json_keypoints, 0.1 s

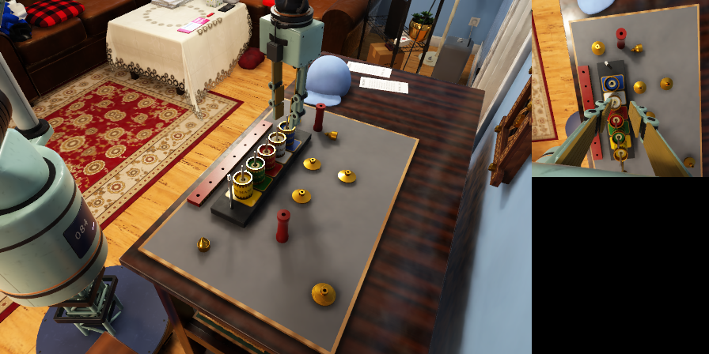R 679 195 177, 0 0 -100, 72 -70 0, 44. Camera 622 -562 707, 0 70 -71, 100 0 0
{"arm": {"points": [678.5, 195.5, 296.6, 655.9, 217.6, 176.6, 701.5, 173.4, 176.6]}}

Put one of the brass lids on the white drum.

{"arm": {"points": [713.3, 186.3, 275.1, 693.0, 206.3, 155.0, 734.4, 166.1, 155.2]}}
